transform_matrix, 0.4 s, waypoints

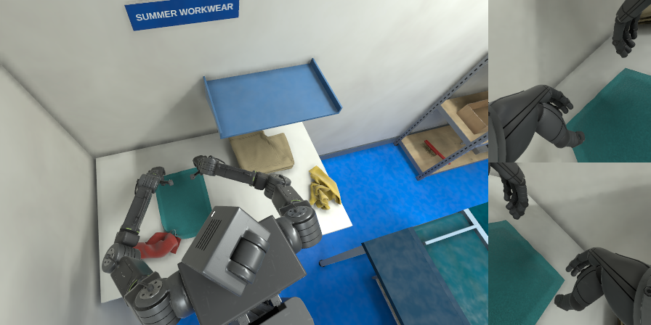R 574 -64 87, 0 9 -100, 100 0 0, 43, tips 12 12 104, 18 67 105, 4 67 105, -11 67 102, -23 69 92. L 599 107 89, -2 -6 -100, -96 28 0, 42, tips 13 -12 104, 18 -67 105, 4 -67 105, -10 -67 102, -24 -69 91. Base. Camera 11 51 1214, 39 -26 -88, -47 -88 6
right matrix: 0.001 1.000 0.001 0.574 0.996 -0.001 0.086 -0.064 0.086 0.001 -0.996 0.087; gripper: 0.043; thumb: 0.012 0.012 0.104; index: 0.018 0.067 0.105; middle: 0.004 0.067 0.105; ring: -0.011 0.067 0.102; little: -0.023 0.069 0.092
left matrix: -0.276 -0.961 -0.019 0.599 -0.959 0.277 -0.064 0.107 0.067 0.001 -0.998 0.089; gripper: 0.042; thumb: 0.013 -0.012 0.104; index: 0.018 -0.067 0.105; middle: 0.004 -0.067 0.105; ring: -0.010 -0.067 0.102; little: -0.024 -0.069 0.091
base: 0.000 0.000 0.000

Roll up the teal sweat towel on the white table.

right matrix: 0.002 1.000 0.003 0.576 0.996 -0.002 0.086 -0.061 0.086 0.003 -0.996 0.086; thumb: 0.013 0.011 0.104
left matrix: -0.276 -0.961 -0.021 0.601 -0.959 0.277 -0.067 0.110 0.070 0.002 -0.998 0.087; thumb: 0.013 -0.012 0.105; index: 0.018 -0.067 0.106; middle: 0.004 -0.066 0.105; little: -0.023 -0.069 0.091
base: 0.039 0.029 -0.017
